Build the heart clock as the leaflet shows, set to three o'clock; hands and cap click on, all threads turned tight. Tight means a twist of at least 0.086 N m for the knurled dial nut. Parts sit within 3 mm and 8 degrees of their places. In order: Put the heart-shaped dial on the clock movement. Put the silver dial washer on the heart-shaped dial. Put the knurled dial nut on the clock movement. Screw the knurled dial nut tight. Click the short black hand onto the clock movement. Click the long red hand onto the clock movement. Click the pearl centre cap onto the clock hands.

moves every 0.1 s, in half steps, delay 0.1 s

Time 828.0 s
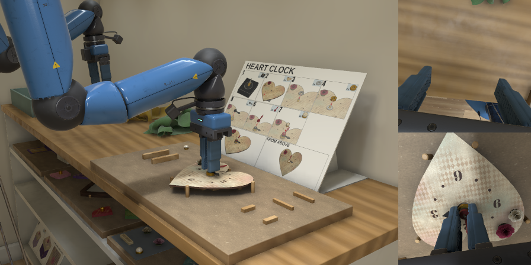C515 R500582484501600500447500584014e433535443 L415551604508600502554497416094e366520543

R499496498
R499494498
R498494501
hold
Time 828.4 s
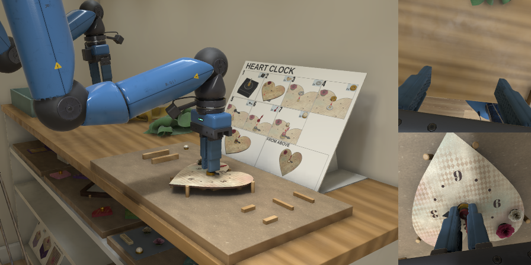C515 R500581484500600500446500584014e433535442 L415551604508600502554497416094e366520543

R500498500
hold
hold
R500502500
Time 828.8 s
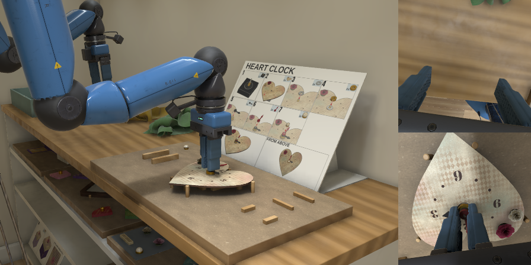C515 R500581484500600500446500584014e433535443 L415551604508600502554497416094e366520543

R500504500500500500514
hold
hold
hold
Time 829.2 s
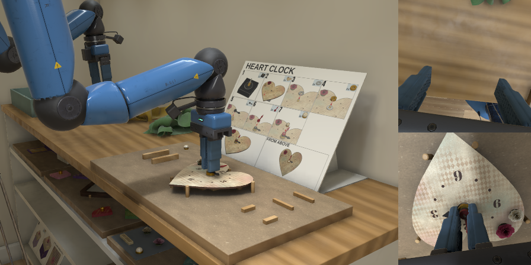C515 R500582484500600500446500584014e433535443 L415551604508600502554497416094e366520543

hold
hold
hold
hold
R499490498
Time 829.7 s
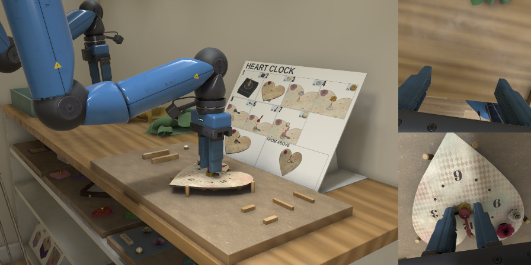C515 R500582484500600500446500584028e433535443 L415551604508600502554497416094e366520543

R498480501
R496474514505498497500
R493470532511494491500
R486476559518486483500
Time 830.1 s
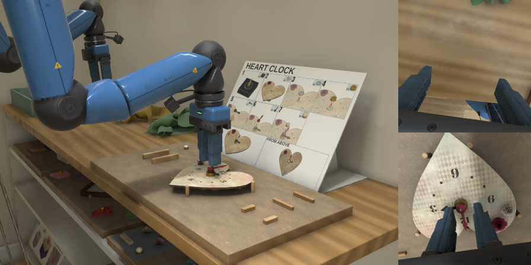C515 R500577486502600503445499584028e433535443 L415551604508600502554497416094e366520543

R479484587523482477500
R475490603524478474500
R473492611521476476500
R473496616511476484500
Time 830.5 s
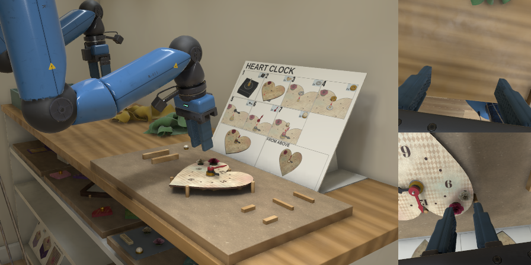C515 R496574502516597518435497576028e428536441 L415551604508600502554497416094e366520543

R476500616501476490500
R476504616490476499500
R475510615482478508500
R477520607477478516500
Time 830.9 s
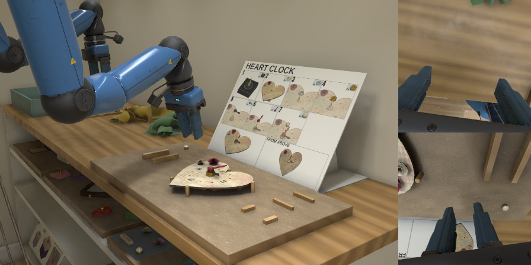C515 R489574531518596521421502561028e433534452 L415551604508600502554497416094e366520543

R477530595473480518500
R480536577478484518500
R486536559483488515500
R493526535489492509500
